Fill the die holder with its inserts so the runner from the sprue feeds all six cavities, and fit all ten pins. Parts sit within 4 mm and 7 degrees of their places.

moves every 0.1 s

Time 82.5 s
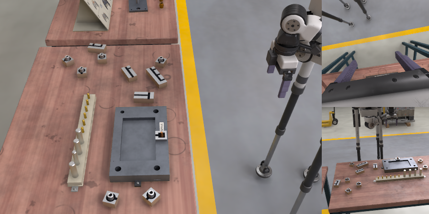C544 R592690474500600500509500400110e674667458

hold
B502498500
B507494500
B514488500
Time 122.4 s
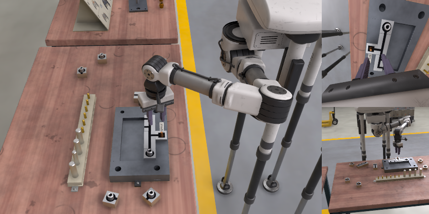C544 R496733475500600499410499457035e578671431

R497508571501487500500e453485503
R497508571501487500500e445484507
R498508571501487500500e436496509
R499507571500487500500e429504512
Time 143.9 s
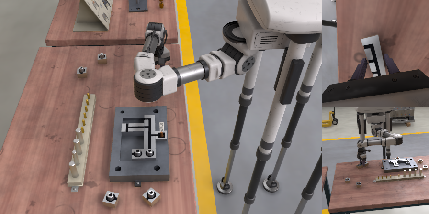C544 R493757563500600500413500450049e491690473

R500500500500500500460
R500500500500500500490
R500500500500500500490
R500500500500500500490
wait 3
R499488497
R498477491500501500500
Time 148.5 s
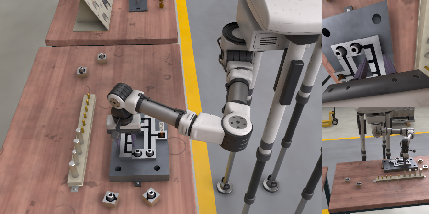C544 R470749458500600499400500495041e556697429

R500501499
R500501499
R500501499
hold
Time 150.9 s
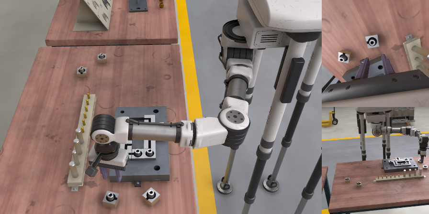C544 R463743415501600500402501520035e553692429

R495516468499506501500
R496515481
R498510492499501500500
hold
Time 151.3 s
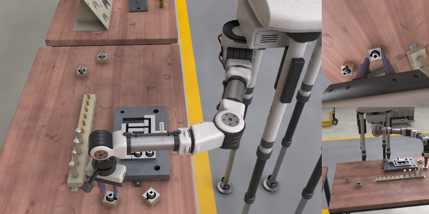C544 R462748408501600499403501524035e550695430

hold
hold
R499507500
R499513500
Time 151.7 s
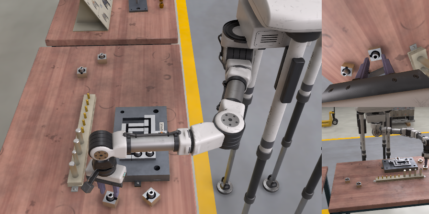C544 R462750408501600499403501524035e550696430

R500515500500501500500
R500512500500501500465
R500507500
hold
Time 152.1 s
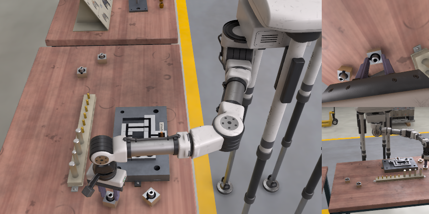C544 R462754408501600499403501525032e550698430

R500501500
hold
hold
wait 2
R500488500
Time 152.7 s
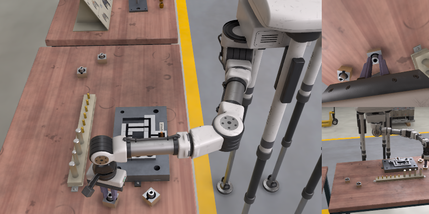C544 R462754408501600499403501525019e550698430

R501475504500501500500
R502464521500509500500e505482498
R505463542500519500500e511480498
R506471558500526500500e510486498
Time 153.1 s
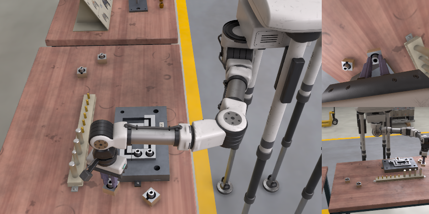C544 R463742416500600499407501537019e552693429

R507480566500530500500e507493499
R506486570500532500500e502497499
R507488571500532500500e496497501
R507489571501532500500e491495502
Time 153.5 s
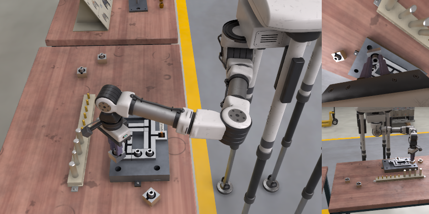C544 R465735444500600499431501573019e553690429

R508492571501532500500e487498503
R507493571500532500500e482497504
R507497570500531500500e476500506
R506502564501529500500e473502508
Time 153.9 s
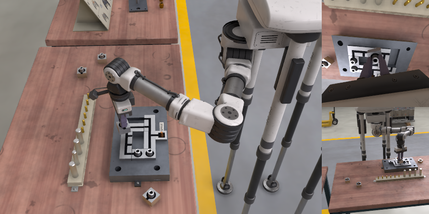C544 R467733473500600499470501595019e546690431

R505507553501524500500
R503513536501516500500
R501513520500509500500
R501509508
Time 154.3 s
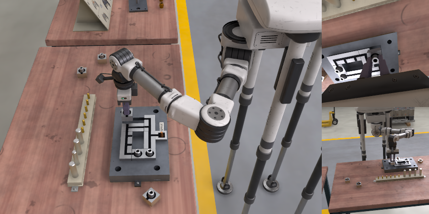C544 R468738489500600500495500600019e539692433

R500503502500501500500
R500499500
hold
hold
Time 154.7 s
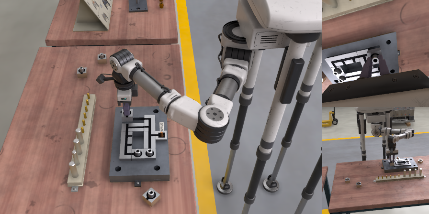C544 R468739490500600500496500600019e538693433

R500501500
R500503500
R500504500
R500504499
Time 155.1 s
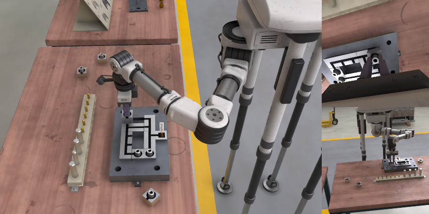C544 R468741490500600500496500600019e538694433

R500504499
R500505499
R500505499
R500505499
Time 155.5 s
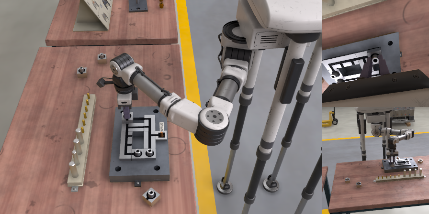C544 R468743489500600500496500600019e539695433

R500504500
R500504500
R500505500
R500505500
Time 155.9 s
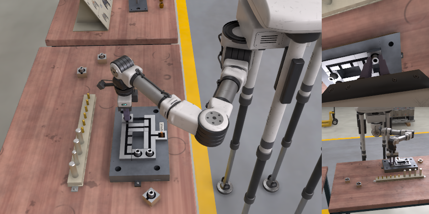C544 R468746489500600500496500600019e539697433

R499505500e500499500
R499504501
R499504501
hold
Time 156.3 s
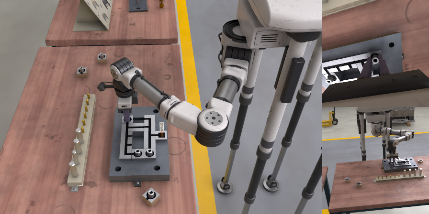C544 R468748489500600500496500600019e539697433

hold
R499500500500500500510
R499500500500500500508
hold
R499500500
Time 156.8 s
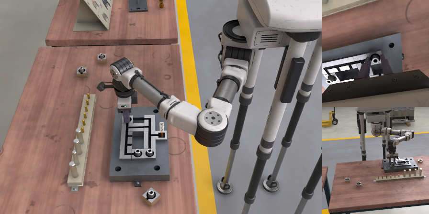C544 R468748489500600500496500600029e539697433

hold
hold
hold
hold
R500487500
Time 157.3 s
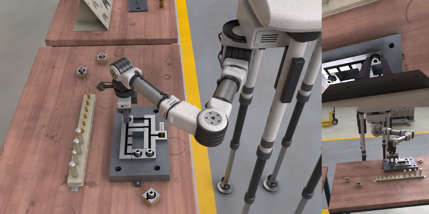C544 R468748489500600499496501600027e538697433

R497476504
R485475522
R472483541500499500508e455487521
R463493554500498500500e443490531
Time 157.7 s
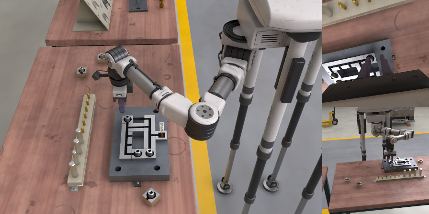C544 R464740495500600500496500600027e529692437

R460500557500498500500e443492537
R459503558500498500500
R459504557500498501500
R459505558500498501500
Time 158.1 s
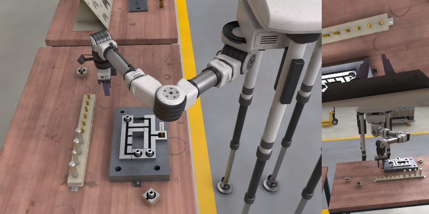C544 R445739521500600499492501600035e505690454

R460506557500498501500e456499554
R460505558500498500500e461498557
R459505557501498501500e466497559
R459506557501498501500
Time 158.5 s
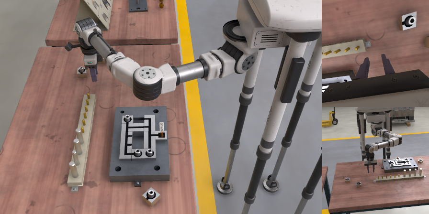C544 R428741544500600499489501599035e488690477

R459506556500498501500
R464508551
R470510543500499501500
R478512529
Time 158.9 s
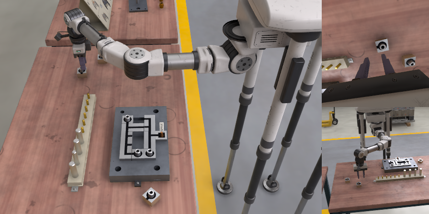C544 R414744565500600499487501599035e480691504

R486513517500499501500
R493509507
R497504502
hold
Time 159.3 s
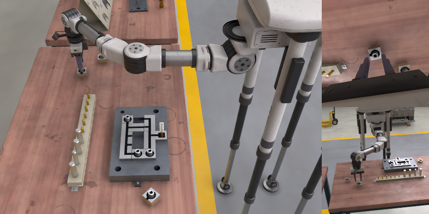C544 R410748570499600498486501599035e479693512

hold
R500507500
R499514500e500503499
R499516500
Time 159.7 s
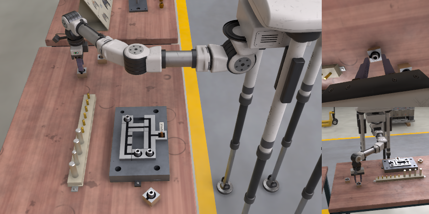C544 R410750570499600499487501599035e479694511

R499511500500500500465
R500507500
hold
hold
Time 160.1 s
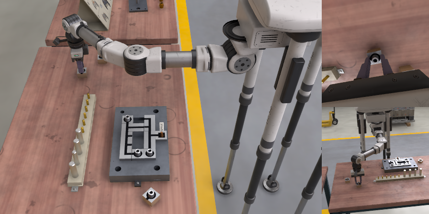C544 R409754570499600499487501599022e479695512

R500500500
hold
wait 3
R502489499500499500500
R505477495500497500500
